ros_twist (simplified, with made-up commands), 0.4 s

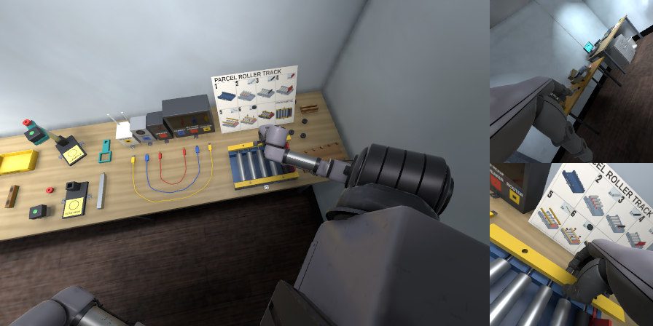R 334 -479 105, -4 6 -100, 65 -76 -8, 18, tips 15 30 124, 22 63 125, 5 62 125, -12 43 56, -28 40 51. L 436 495 297, -26 37 -89, 11 -91 -41, 96, tips 15 12 123, 26 -105 124, 5 -106 125, -16 -106 122, -40 -102 103. Base. Head -60 68. Camera 189 -49 924, 19 -32 -93, -87 -50 0

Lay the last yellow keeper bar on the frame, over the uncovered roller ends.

right_twist: {linear: {x: -0.002, y: 0.002, z: -0.025}, angular: {x: 0.02, y: -0.09, z: 0.00}}
right_gripper: {position: 0.003}
right_thumb: {thumb_x: 0.000, thumb_y: 0.000, thumb_z: 0.000}
right_index: {index_x: 0.000, index_y: 0.000, index_z: 0.000}
right_middle: {middle_x: 0.000, middle_y: 0.000, middle_z: 0.000}
right_ring: {ring_x: 0.000, ring_y: 0.000, ring_z: 0.000}
right_little: {little_x: 0.000, little_y: 0.000, little_z: 0.000}
left_twist: {linear: {x: 0.000, y: 0.000, z: 0.000}, angular: {x: 0.00, y: 0.00, z: 0.00}}
left_gripper: {position: 0.096}
left_thumb: {thumb_x: 0.000, thumb_y: 0.000, thumb_z: 0.000}
left_index: {index_x: 0.000, index_y: 0.000, index_z: 0.000}
left_middle: {middle_x: 0.000, middle_y: 0.000, middle_z: 0.000}
left_ring: {ring_x: 0.000, ring_y: 0.000, ring_z: 0.000}
left_little: {little_x: 0.000, little_y: 0.000, little_z: 0.000}
cmd_vel: {linear: {x: 0.000, y: 0.000}, angular: {z: 0.000}}
head: {pan: 0.00, tilt: 0.00}
